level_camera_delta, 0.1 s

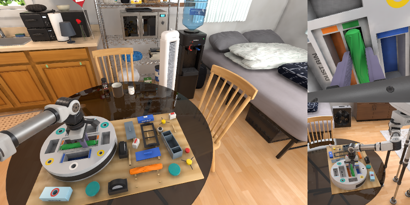R -324 566 419, 0 100 0, 20 0 -98, 24. Base. Camera 655, 0 61 79, 100 0 0

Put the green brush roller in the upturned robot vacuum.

R500500500500500500515 B500500500
